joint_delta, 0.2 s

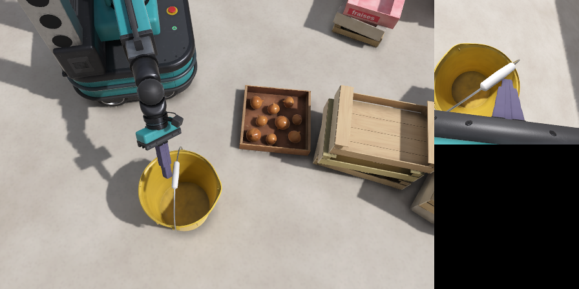R joints 83 96 53 -5 -58 149, 124 -732 395, 1 -62 -78, -77 -50 39, 0. Torso joints 26. Camera 221 -1122 1452, 6 40 -91, 99 -15 0

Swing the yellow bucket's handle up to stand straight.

R515504497512497482500
